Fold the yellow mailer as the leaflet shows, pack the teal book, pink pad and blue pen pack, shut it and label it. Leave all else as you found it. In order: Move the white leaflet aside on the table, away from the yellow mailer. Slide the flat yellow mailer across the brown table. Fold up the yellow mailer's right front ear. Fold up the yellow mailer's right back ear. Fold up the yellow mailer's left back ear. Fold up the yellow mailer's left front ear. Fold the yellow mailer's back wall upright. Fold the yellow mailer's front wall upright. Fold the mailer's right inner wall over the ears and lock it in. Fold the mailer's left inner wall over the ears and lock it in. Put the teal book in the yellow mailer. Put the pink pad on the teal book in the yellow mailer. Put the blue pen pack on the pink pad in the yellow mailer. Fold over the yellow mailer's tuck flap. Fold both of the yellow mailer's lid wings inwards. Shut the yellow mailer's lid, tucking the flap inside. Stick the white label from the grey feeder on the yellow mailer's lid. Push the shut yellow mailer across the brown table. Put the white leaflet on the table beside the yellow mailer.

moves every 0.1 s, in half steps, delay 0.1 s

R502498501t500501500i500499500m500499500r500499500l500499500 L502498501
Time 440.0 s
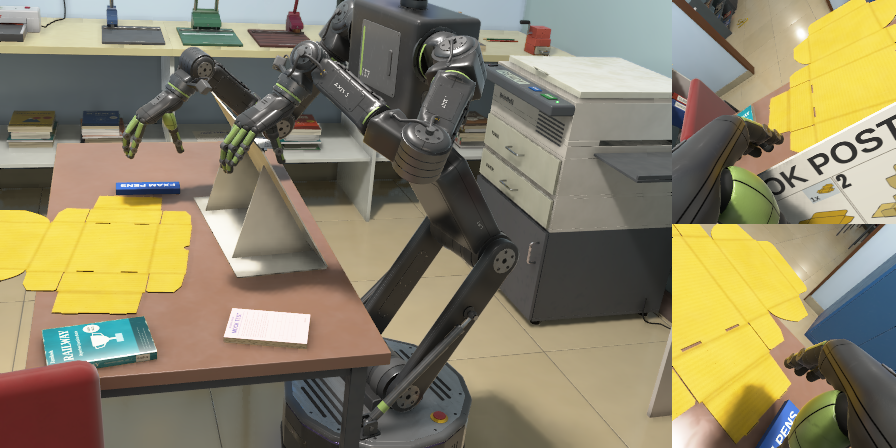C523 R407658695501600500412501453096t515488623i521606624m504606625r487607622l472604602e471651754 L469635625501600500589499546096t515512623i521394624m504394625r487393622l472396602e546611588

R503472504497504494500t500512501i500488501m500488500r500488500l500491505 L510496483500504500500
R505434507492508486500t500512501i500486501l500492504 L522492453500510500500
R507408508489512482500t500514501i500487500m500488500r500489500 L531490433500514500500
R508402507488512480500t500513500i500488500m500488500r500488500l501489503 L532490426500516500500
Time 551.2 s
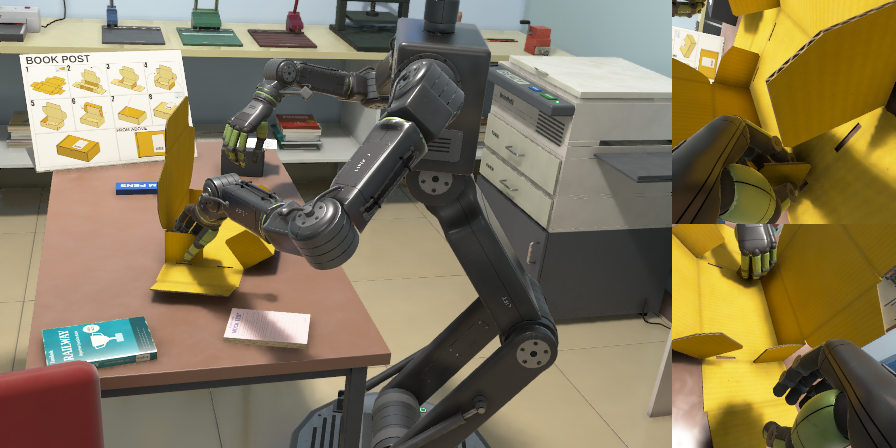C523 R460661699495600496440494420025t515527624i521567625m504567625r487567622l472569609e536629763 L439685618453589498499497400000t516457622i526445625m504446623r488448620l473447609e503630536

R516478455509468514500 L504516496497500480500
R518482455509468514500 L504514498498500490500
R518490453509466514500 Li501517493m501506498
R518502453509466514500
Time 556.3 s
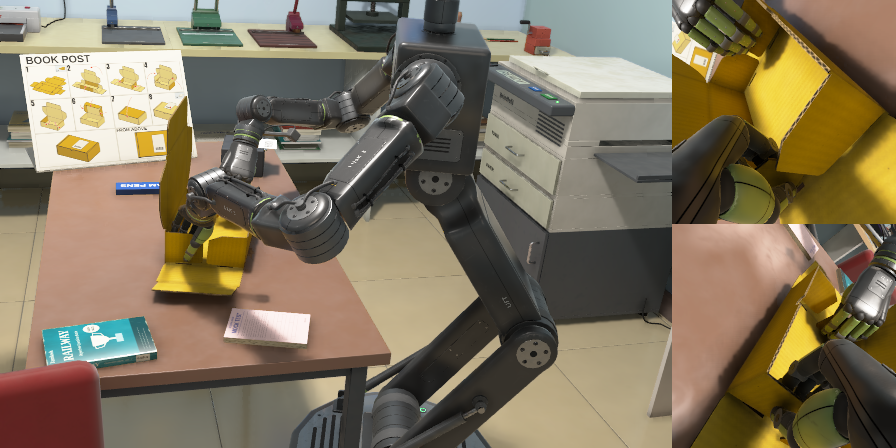C523 R456679673480598499502499400000t515543621i522554624m504556624r488557622l472556609e519641746 L439686618465594499498498400000t514456622i521443626m505445624r488448621l473447609e500628537

hold
hold
hold
Rt505524488i498486494r500493497 L506514496496498510500t502478489i499518491m500505497
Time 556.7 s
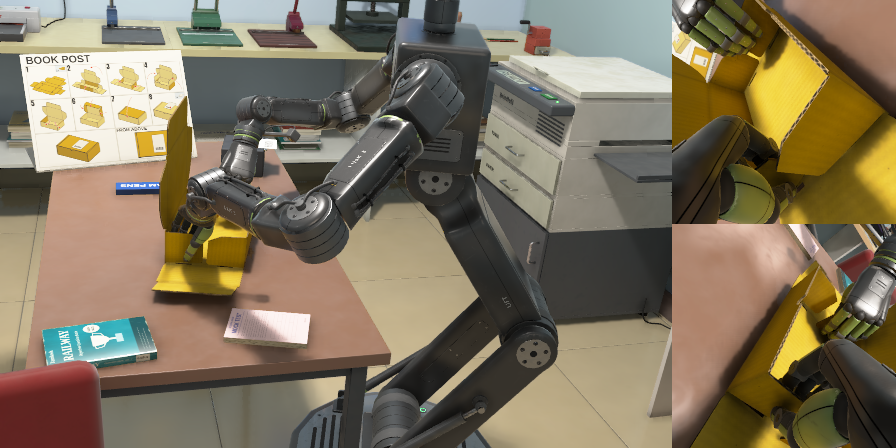C523 R456679674479598499502499400000t515543621i522554624m504556624r488557622l472556609e519641746 L439686618465594499498498400000t514456622i521443626m505445624r488448621l473447609e500628537

L508516496495496522500t501482492i499516493m500504498r501502500
L508516496493494528500t500485494i500513495
L506514496495496530500t501487495i502511497m500503499l499499500
L504516496495496528500t501488495i501510497
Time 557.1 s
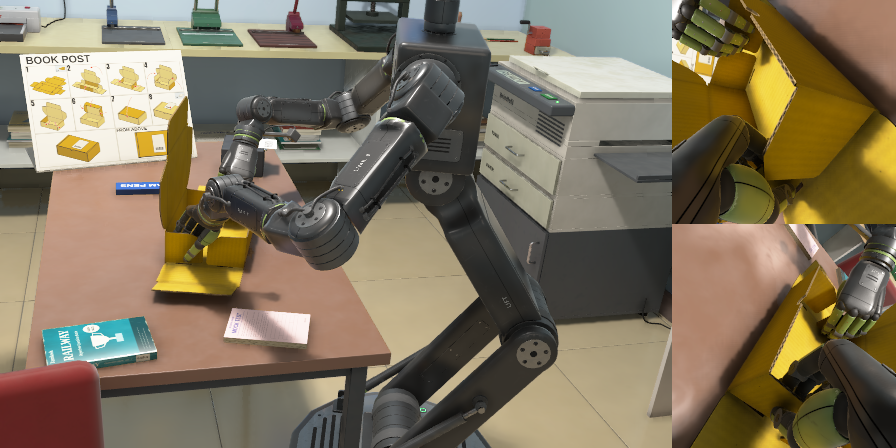C523 R456679674479598499502499400000t515543621i522554624m504556624r487556622l472556609e519641746 L440686618450586496501496400000t512457622i519444625m504445624r488447622l473447609e504630536

L504516494495496526500t502488496i501509497m500502499
L504518494495496526500t501489496i500508497r500502499
L502518494495498524500i500507497
Rt506524488m501492496 L502520494495498522500t502488495m500501499
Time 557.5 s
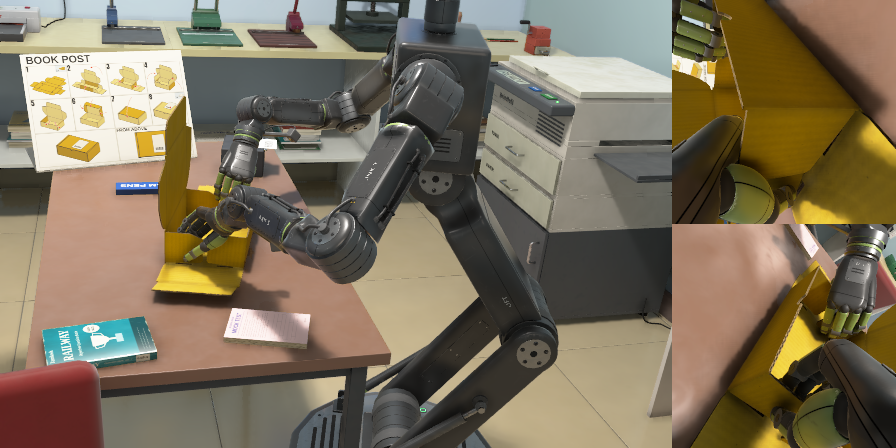C523 R456679674479598499501499400000t515543621i522554624m504556624r487556622l472556609e519641746 L440686618433574494504496400000t512459623i520445625m504445624r488447622l472446609e511635535

L500520494495498518500i500505498
L500520494495496516500
L498522494495496514500t504489496i501506498r500502499
L498526494496498512500
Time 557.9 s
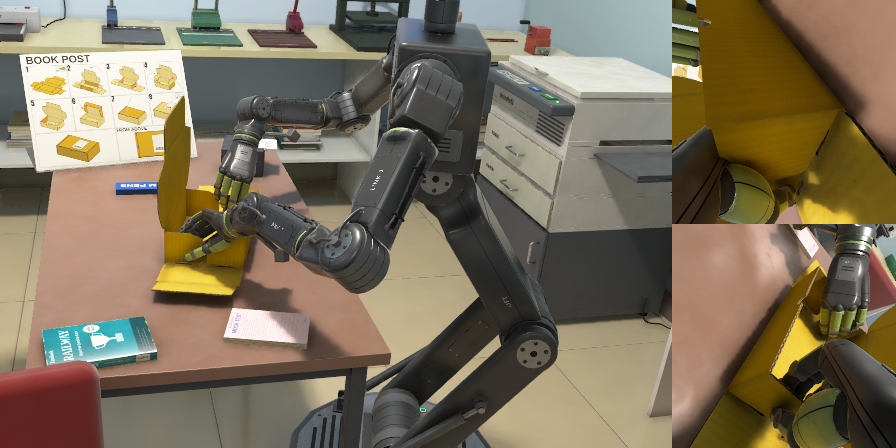C523 R456680674479598499501499400000t515543621i522554624m505556624r487556622l472556609e519641746 L440686618425566492506495400000t513458623i520444625m504445624r488446622l472446609e517640536

R508512500 L498532492496500512500
Lm500501500
hold
Rt507525487
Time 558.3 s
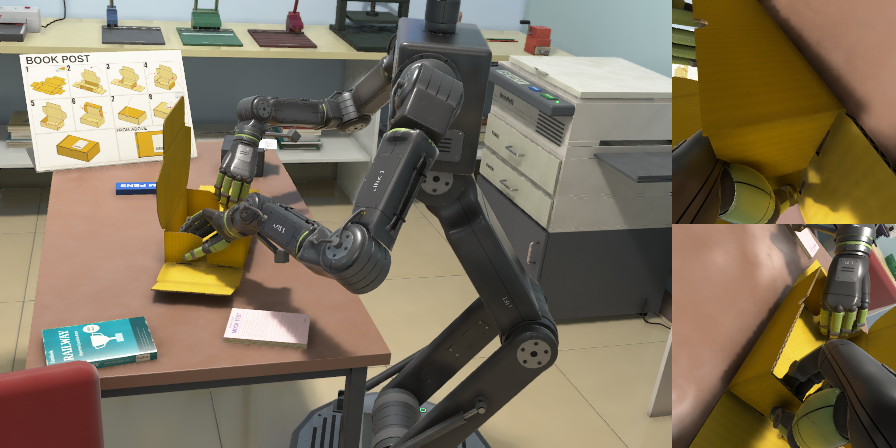C523 R456680674479598499501499400000t515542622i522554624m505555624r487556622l472556609e519641746 L439686619424564492506494400000t514458623i521445624m504445624r488447622l472446609e517641537

hold
R506510498 Lt503486494i499508497m500502499
R502504494502496500500i498485493m500492495 Lt504475489i499514495m500505498r500504498
R498498488502494500500t506523489i498486494m499493496 Lt506469483i499517492m500507496r500505498
R498498488t505516493i497490496m499495497r501495498 Lm501507497
R498500492500498500500t503511496i498493497m500497498r500497499 Li498517492
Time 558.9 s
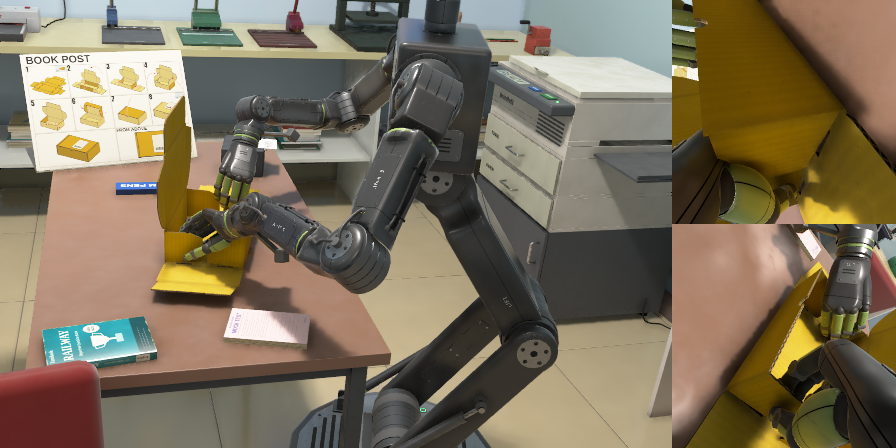C523 R456679673480598499504500400000t517542622i523554624m505555624r487555622l472556609e518641745 L439686619424564492506494400000t514458623i521445625m504446624r487448621l472446609e517641537

Rt501505498i500498499m501499499r500499499
Rt500500499i502501500m501501500r500501500l500501500
Rt500500499i501502500m501502500r500502500l500502500
R500498498r500501500
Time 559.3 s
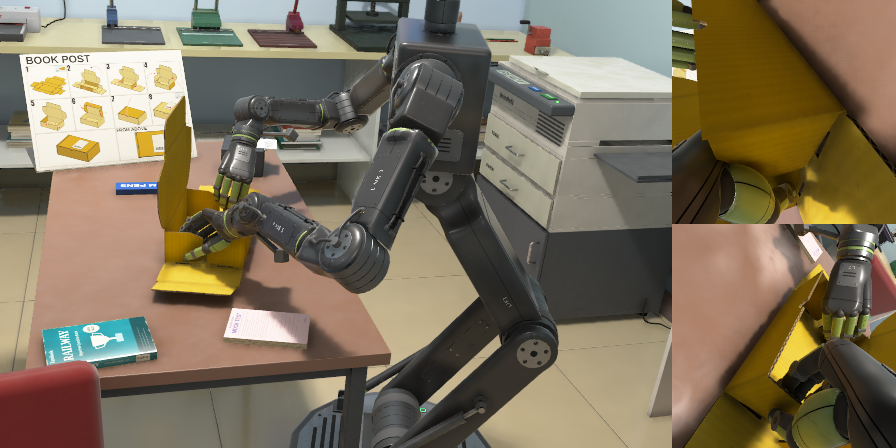C523 R456679673480598499505500400000t516540622i522554624m505556623r487556622l472556609e517641745 L439686619425565492506494400000t514457622i516445624m505446624r487448621l472446609e517641537

R500488498t500499500i501503500m500503500r500503500l500504500
R500478500t500494501i501506501m500505501r500508500l500507500
R500460500t500491501i499507501m499506501l500507500
R498446502t499490502i498508501m499507501r500507500l500508500
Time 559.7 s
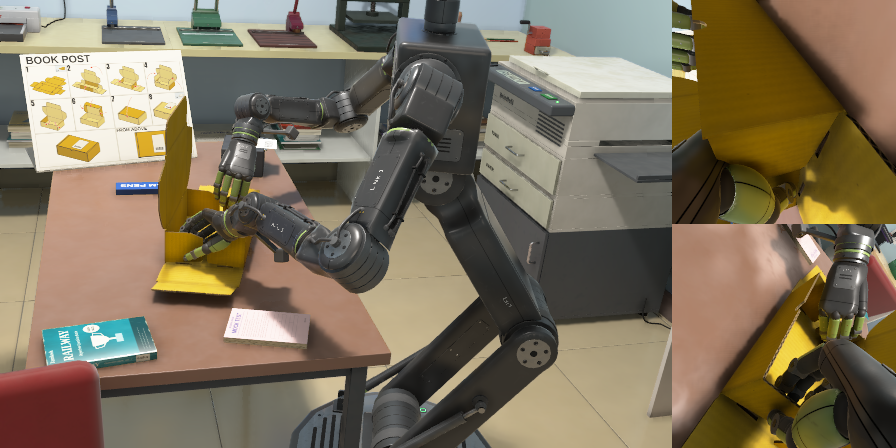C523 R456677672479598499505500400006t516537622i524558624m505559624r487561622l472561609e517640745 L439686619425565492506494400000t514457622i517445624m505446624r487448621l472446609e516640537

R496442504500502500500i498506501l500507500
R496450510500506498500t499495501i499505501m499504501r500503500l501505500
R497466520498514494500
R495484530496522490500t500497500i500502500m500503500r500502500l500502500
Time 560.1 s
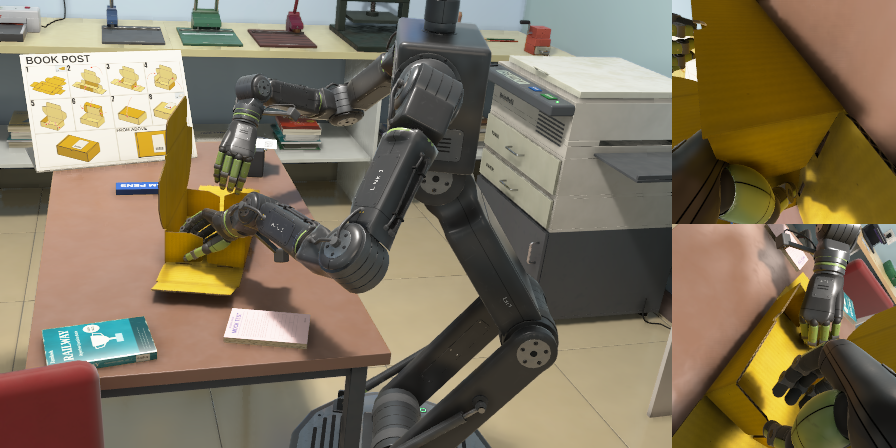C523 R456666674480598499503500400024t515527624i521567625m504566625r487568622l472570610e514636747 L439686619425565491506494400000t514457622i517445624m505446624r487448621l472446609e516640537

R494498538494530490500m500502500
R492506540494534488500t500498500i500502500m500502500e531502517
R492510542494534488500l500501500
R492510544496534488500t500499500m500501500r500501500l500501500
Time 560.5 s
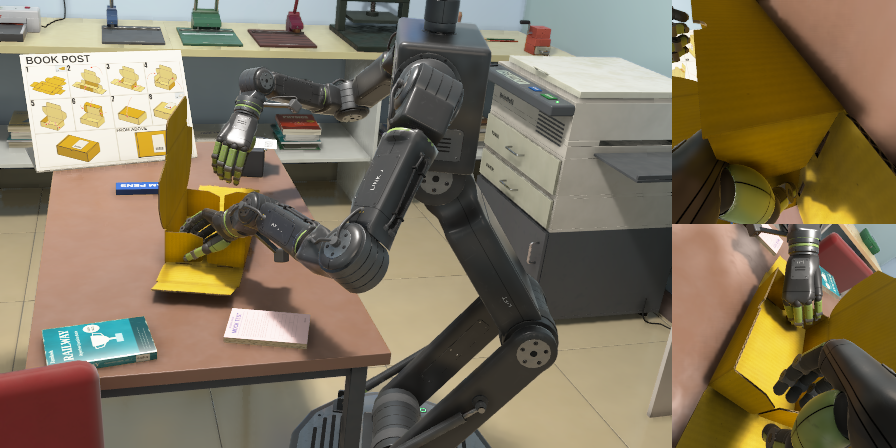C523 R455665682487599498482496402029t515525624i521569626m504569625r487570622l472571610e519635751 L439686619425565491506494400000t514457622i517445624m505446624r487448621l472446609e516640537

R492510544496534488500t500499500
R492508544494534488500t500498500i500501500m500501500r500502500l500502500
R492508544494534488500l500501500
R492508544494534488500i500501500m500501500l500501500
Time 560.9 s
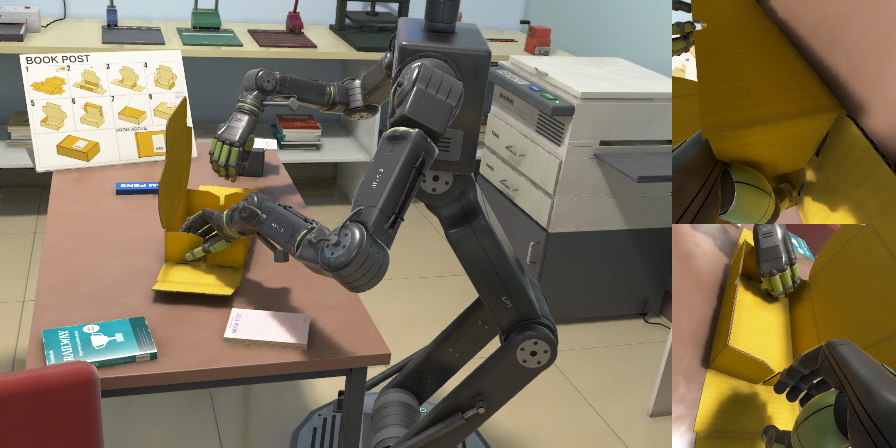C523 R454667692495600496458494410032t515524624i521570626m504570625r487571622l472573610e526635755 L439686619425565491506494400000t514457622i517445624m505446624r487448621l472446609e516640537

R490508542494534488500m500501500
R492510542496532488500t500499500i500501500m500501500r500501500l500501500
R492510544496534488500m500501500
R492508544494534488500t500498500i500502500m500501500l500502500
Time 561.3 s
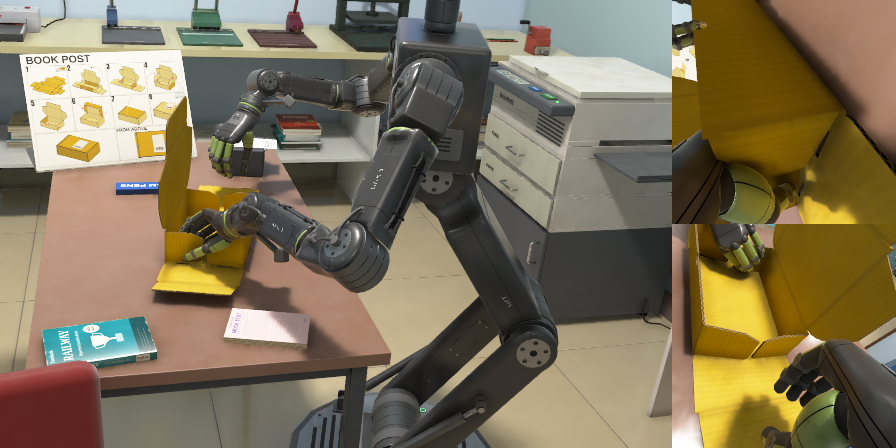C523 R452669702502600491436495423034t515522624i521571626m504571625r487572622l472574610e531633758 L439686619425565491506494400000t514457622i517444624m505446624r487448621l472446609e516640537

R492508544494534488500m500501500
R494508544496534488500m500501500r500501499
R494510544496534488500m500501500
R492508544494532488500t501499500i500501500m500501500r500502500l500501500
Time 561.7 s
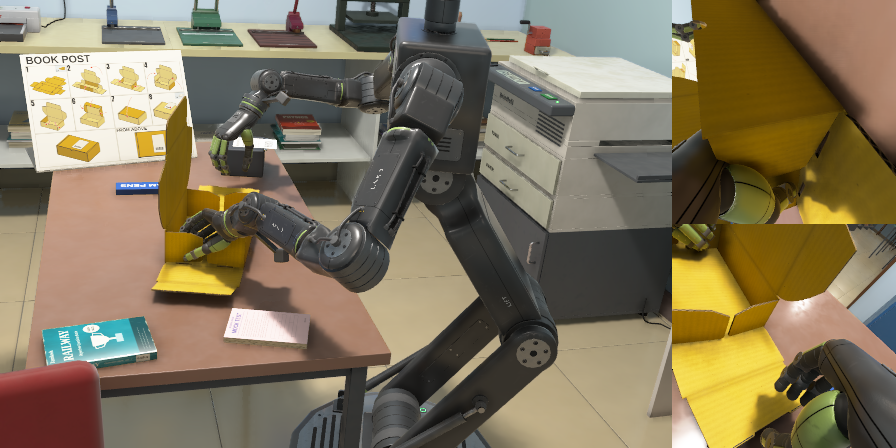C523 R451671712509599485418499442037t514521624i521573626m504573625r487573622l472575610e535632761 L439686619425565491506494400000t514457622i517444624m505446624r487448621l472446609e516640537

R492508544494534488500m500501500
R494508540496532488500
R495506526498520492500
hold
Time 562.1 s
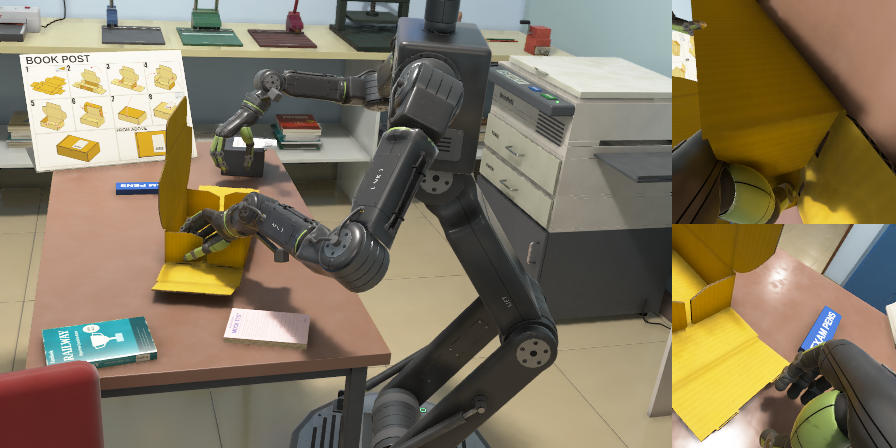C523 R450673721513597478407504464039t515520624i521574626m504574625r487575622l472576610e538630763 L439686619425565491506494400000t514457622i517444624m505446624r487448621l472446609e516640537

hold
hold
hold
hold
R496500496
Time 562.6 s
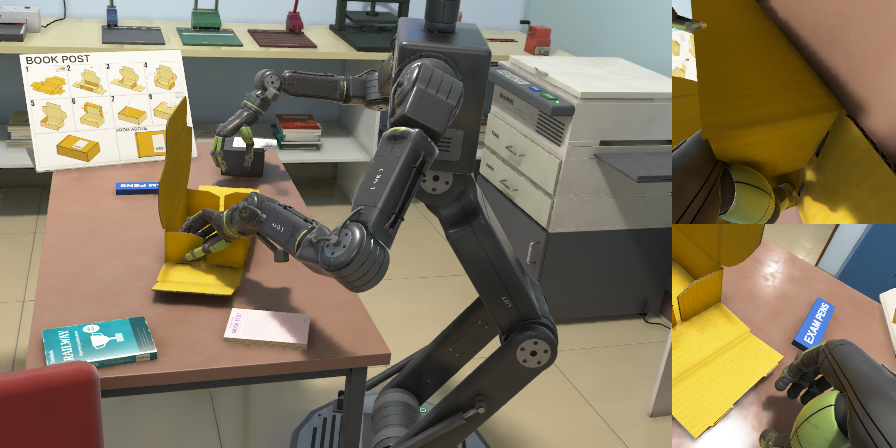C523 R450673723513596477406505467039t515520624i521574626m504574625r487575622l472576610e538630763 L439686619425565491506494400000t514457622i517444624m505446624r487448621l472446609e516640537

hold
R498500496
hold
hold
R500522496498504498500
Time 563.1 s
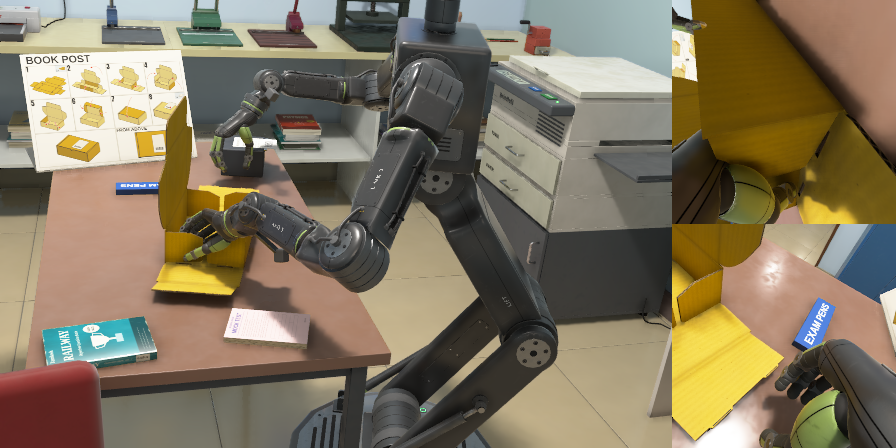C523 R450674722513596477406505467039t515520624i521574626m504574625r487575622l472576610e537630763 L439686619425565491506494400000t514457622i517444624m505446624r487448621l472446609e516640537

R500544494494510498500
R502552492494512498500
R500546488494510498500
R499530476496508498500
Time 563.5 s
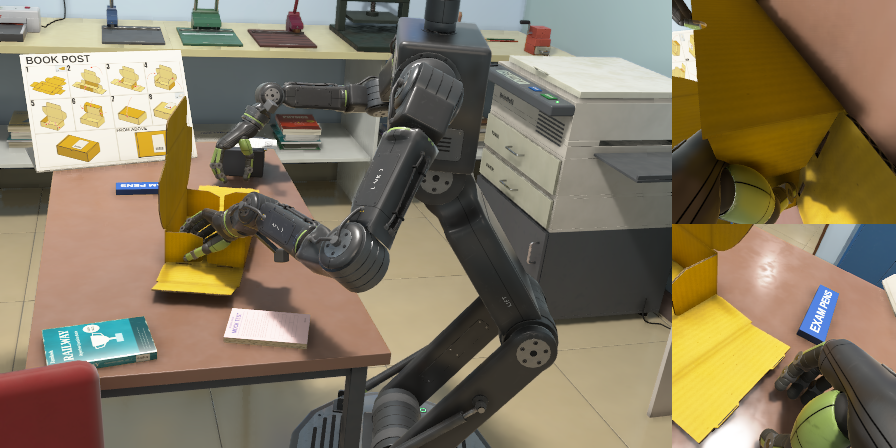C523 R450682721513595473404505473039t515520624i521574626m504574625r487575622l472576610e539633761 L439686619425565491506494400000t514457622i517444624m505446624r487448621l472446609e516640537

R499512464t500499500
R498490460500498504500
R500474458500494508500i500501500m500501500r500502500l500502500
R502456454500488512500t500499500i501503500
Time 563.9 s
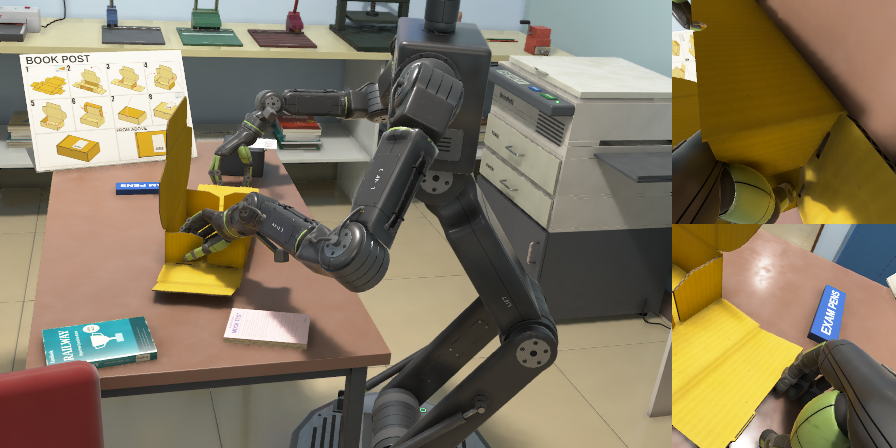C523 R450682714510595471404503474039t515519624i520573625m504574625r487575622l472577610e539637758 L439686619424565491506493400000t514456622i516444625m505446624r487450621l472446609e517640537

R502442456501484516500t500498500i501504500m500502500r500502500l500502500
R500440454499480520500i501505500m500502500
R500444454499476522500t500497500i501506500m500503500r500502500l501503500
R498450454501472522500i501506500 L500528492
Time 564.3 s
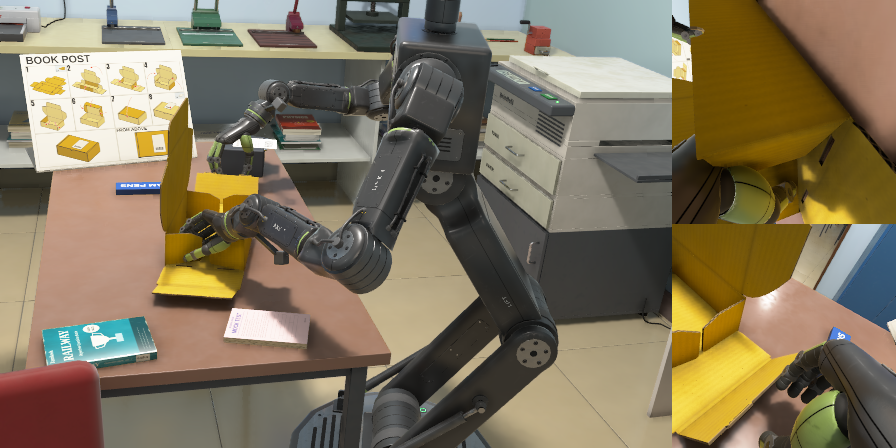C523 R450672706502596472408491463043t515518624i521576625m504576625r487577622l472579610e539635759 L439686619424564491506494400000t514456622i516443625m505446624r487450621l472446609e517641537

R498456452501470522500t500497500i501506500m500503500r500503500l500503500
R496466454499468522500i501505500
R494476460499468522500t500497500i501506500m500503500r500503500l500503500
R493484464501468520500i500502500
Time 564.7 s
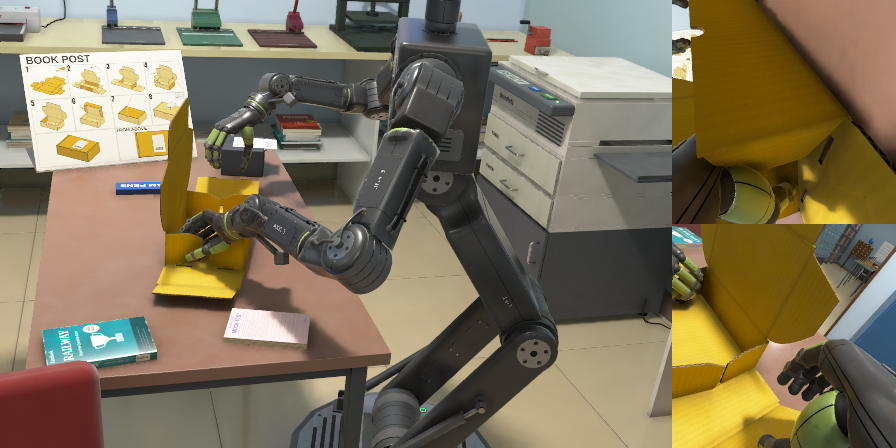C523 R449663697492596472421476444051t515515624i522582625m504580625r487580622l472582610e537635759 L439686619424564491506494400000t514456622i516443625m505445624r487450621l472446609e517641537

R493488466501468520500t500497500m500502500r500503500l500502500
R493494468501468520500i499498500
R491500470499470520500t500498500m500502500l500501500
R491506470495470520500
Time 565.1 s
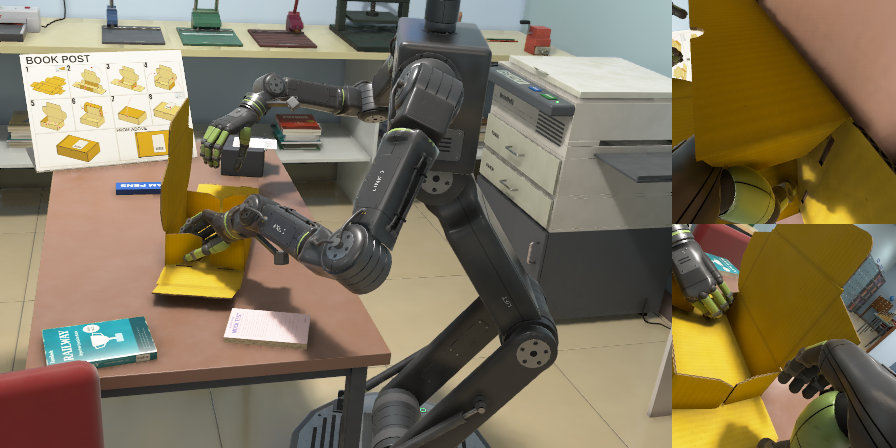C523 R448661690484594469441466427056t515512624i521583625m504582625r487583622l472585610e534636757 L439686619423564491506494400000t514456622i516443625m505445624r487450621l472446609e517641537

R491514472493470520500i500501500
R491518474491470520500i500501500
R489520474491470520500
R489522472491474522500
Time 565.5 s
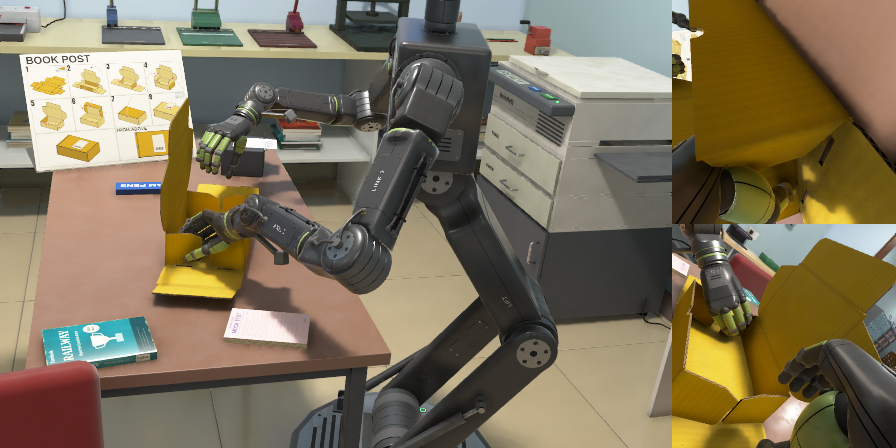C523 R446664684478589459464454419057t515511624i521583625m504583625r487583622l472585610e531641752 L439686619423564491506494400000t514456622i516443625m505445624r487450621l472446609e517641537

R491524470489480526500t500501500i500499500r500498500l500498500
R495526468489488528500t500507500i500496500m500498500
R497526466493496530500t500505500i500495500m500495500r500495500l500497500
R498522462499502528500t500505500i500495500m500495500r500495500l500497500
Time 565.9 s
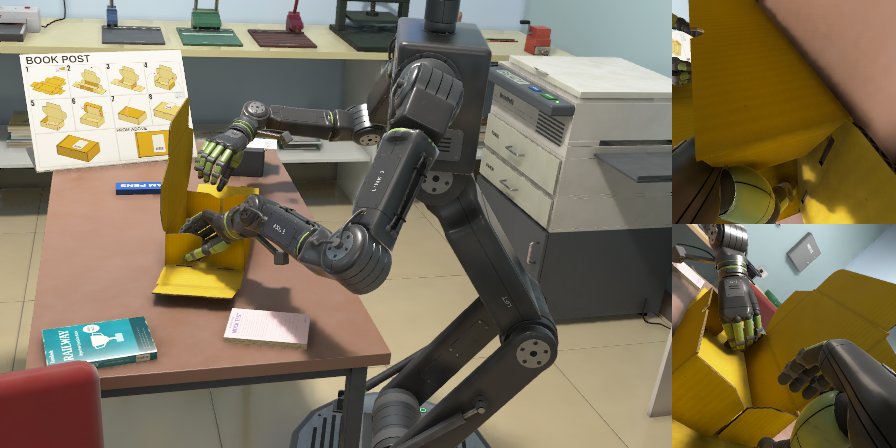C523 R444669677467580449484443420052t515514624i521581625m504582625r487581622l472583610e531648744 L439686619423564491506494400000t514456622i516443625m505445624r487450621l472446609e517641537

R498518460503504522500t500501500i500499500m500499500l500496500
R499510474502502512500t501513498i500494499m500497499
Rt500499500i500499500m500499500
Rt501510499i500494500m500495500
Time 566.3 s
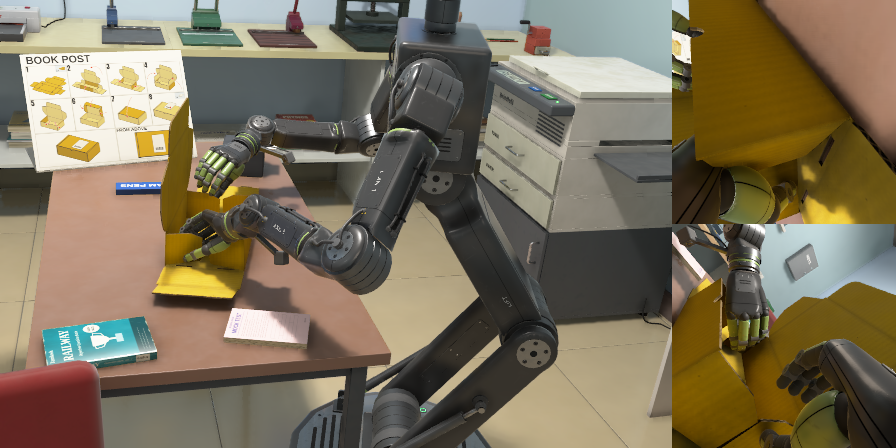C523 R444672671456575451491441419039t515522623i521575625m504578625r487577622l472579610e534653739 L439686619424564491506494400000t514456622i516443625m505445624r487450621l472446609e517641537

Rt500495501i500501501m500499501
hold
R498500498m500501500
R498502498
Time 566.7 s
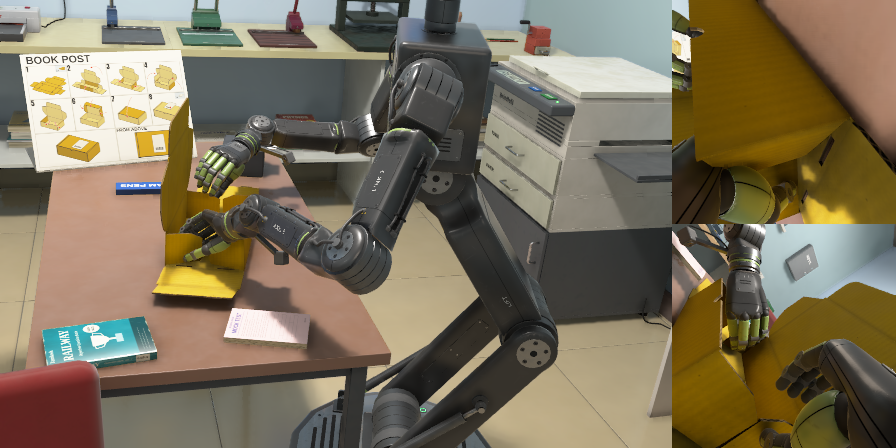C523 R444672671456575451491441419041t515519624i521575626m504576626r487577622l472579610e534652739 L439686619423564491506494400000t514456622i516443625m505445624r487450621l472446609e517641537

hold
hold
hold
R499488526500502500500
R500478554500506496500t500501500i500498500m500499500r500498500l500497500
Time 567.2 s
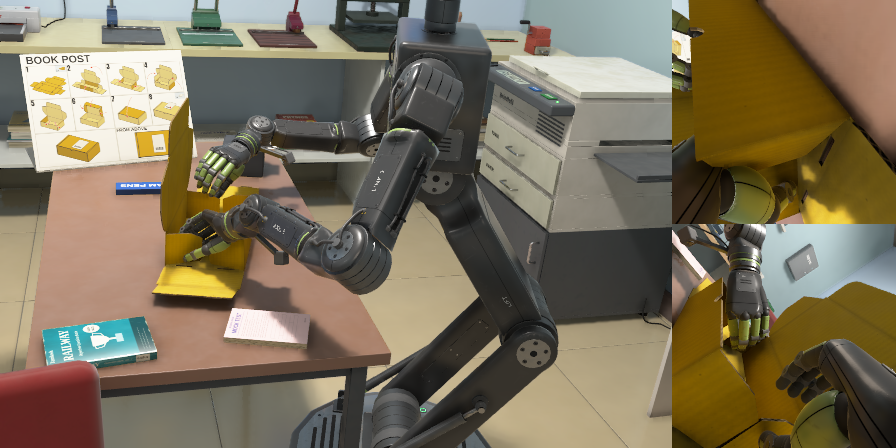C523 R444672672456575451491441419043t515518624i521576626m504576625r487577622l472579610e535652740 L439686619423564491506494400000t514456622i516443625m505445624r487450621l472446609e517641537

R501482572498512488500t500506499i500496499m500498499
R501494580495520480500t500504500i500496500m500496500r500496500
R503502584493524476500t500510498i500494499m500497499l500498500
R503504582493526474500t500501500i500498500m500496500r500496500l500497500
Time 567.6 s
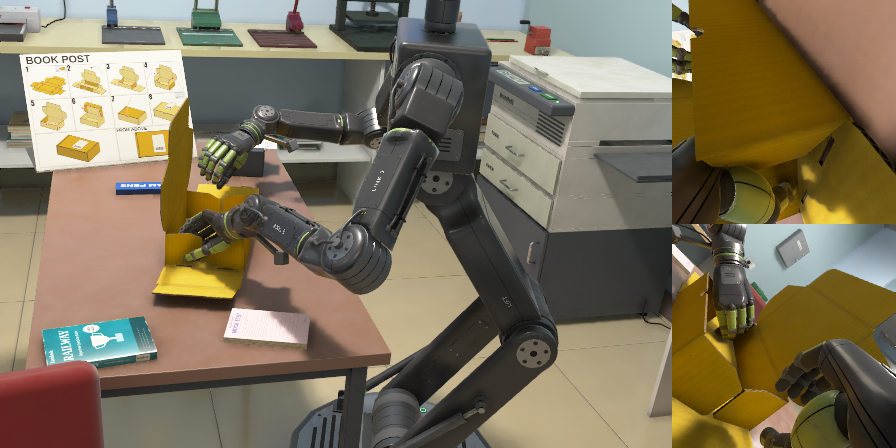C523 R444669686458577453479441422036t515522624i521572625m504574625r487574622l472576610e538649746 L439686619423564491506494400000t514456622i516443625m505445624r487450621l472446609e517641537

R503506570495528474500t500507499i500495499
R502506558495528474500t500498501i500500501l500498500
R502504544495528474500t500504500i500497500
R501506532493526472500t500496501i500502500
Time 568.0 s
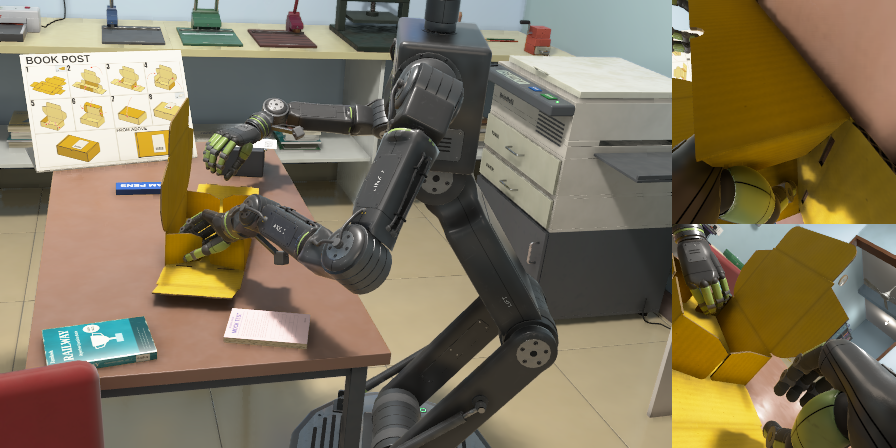C523 R445671702464583457453444431027t515527623i521568625m504570625r487571622l472573610e544644752 L439686619423564491506494400000t514456622i516443625m505445624r487450621l472446609e517641537

R501506520493526474500
R502506512495528474500
R502504510495528474500
R500504510493528474500
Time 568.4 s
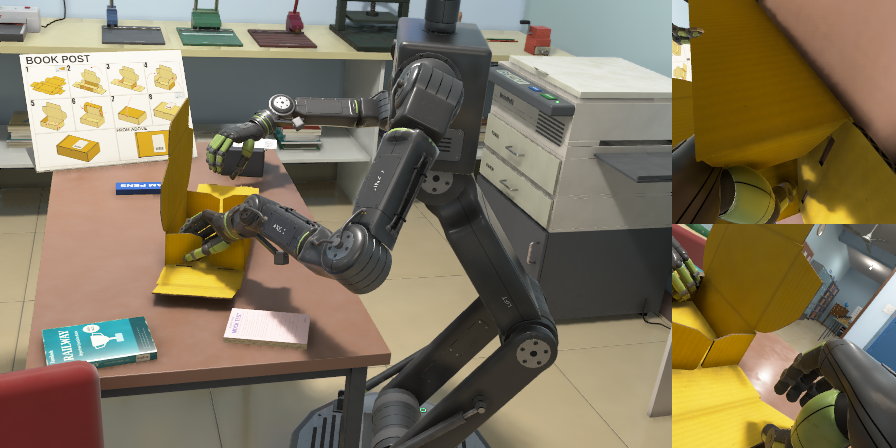C523 R446672707472587459431453446031t515524624i521570625m504570625r487571622l472573610e547640757 L439686619423564491506494400000t514456622i516443625m505445624r487450621l472446609e517641537

R500506510493526474500e499474522
R502506510493526472500e499476520
R502504510495528472500
R502506508495528474500
